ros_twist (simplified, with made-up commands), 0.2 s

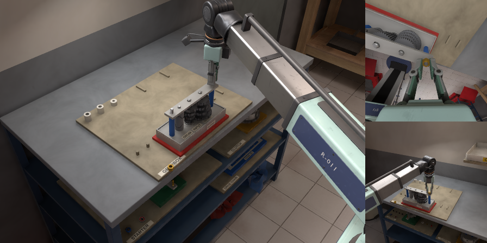R 702 -237 165, 0 0 -100, 41 -91 0, 16. Base. Camera 125 540 826, 50 -55 -66, -73 -68 1

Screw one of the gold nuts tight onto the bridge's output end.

twist: {linear: {x: 0.000, y: 0.000, z: 0.000}, angular: {x: 0.00, y: 0.00, z: -1.24}}
gripper: {position: 0.007}
cmd_vel: {linear: {x: 0.000, y: 0.000}, angular: {z: 0.00}}
